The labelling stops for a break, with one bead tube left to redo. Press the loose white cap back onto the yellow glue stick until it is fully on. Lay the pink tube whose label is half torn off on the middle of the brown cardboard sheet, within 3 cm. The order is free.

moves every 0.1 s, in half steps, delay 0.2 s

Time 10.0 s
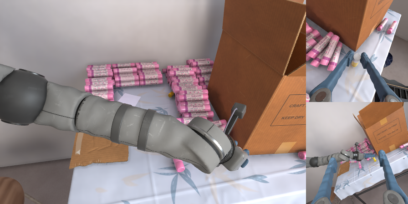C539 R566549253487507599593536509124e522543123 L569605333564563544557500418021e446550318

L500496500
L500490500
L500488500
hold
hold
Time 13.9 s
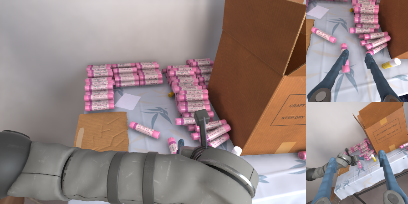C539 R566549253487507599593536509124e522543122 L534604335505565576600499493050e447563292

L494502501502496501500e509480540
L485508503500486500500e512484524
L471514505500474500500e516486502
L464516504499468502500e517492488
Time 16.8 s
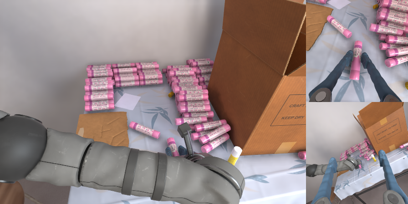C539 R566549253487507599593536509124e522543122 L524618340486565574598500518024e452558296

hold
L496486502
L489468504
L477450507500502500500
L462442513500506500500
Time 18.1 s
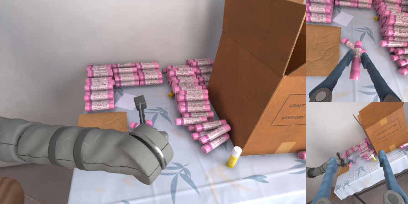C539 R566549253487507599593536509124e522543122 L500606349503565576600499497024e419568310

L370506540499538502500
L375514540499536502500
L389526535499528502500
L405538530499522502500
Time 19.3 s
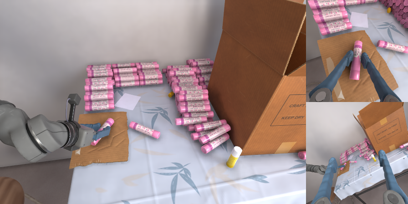C539 R566549253487507599593536509124e522543122 L463617361528565571593500464024e368548335

hold
hold
hold
L500502500499500502528
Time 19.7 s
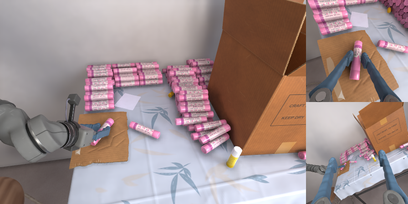C539 R566549253487507599593536509124e522543123 L463617361528565571593500464024e369547336

hold
hold
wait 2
L500500500
L498498499
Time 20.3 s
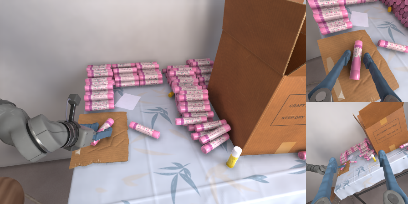C539 R566549253487507599593536509124e522543123 L463618361527565570593500464040e369547336

L498484493
L494468485500500500507
L488444476
L483424466501500498529
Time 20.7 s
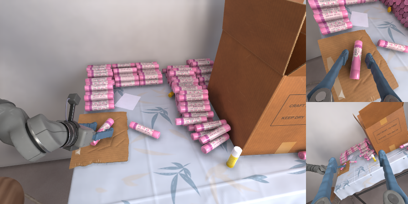C539 R566549253487507599593536509124e522543122 L462617361527566570593500463052e369547336

L476408456
L468398447500500500532
L463396443
L460398444500500500527
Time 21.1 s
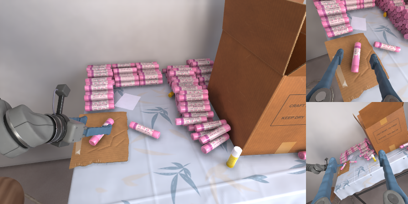C539 R566549253487507599593536509124e522543122 L460605355528565570593500463086e365545336

L463412450
L469428458
L480452474502498501500
hold
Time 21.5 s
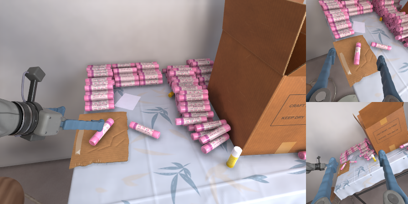C539 R566549253487507599593536509124e522543123 L454590346528566570593499463124e360542336

hold
hold
hold
hold
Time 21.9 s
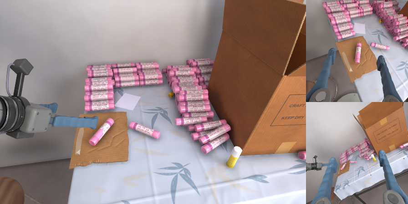C539 R566549253487507599593536509124e522543122 L452585344528566570593500464124e358543334

hold
hold
hold
hold
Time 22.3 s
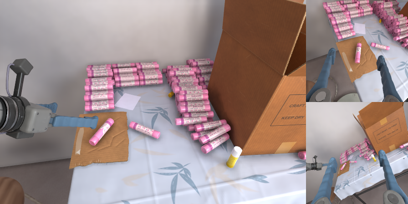C539 R566549253487507599593536509124e522543122 L452585344527565570593500464124e358543334

hold
hold
hold
hold
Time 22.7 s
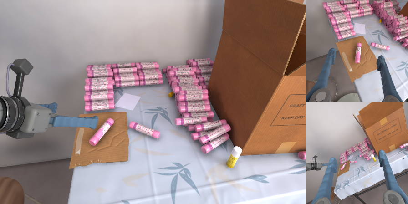C539 R566549253487507599593536509124e522543122 L452585344527565570593500464124e359543334

done
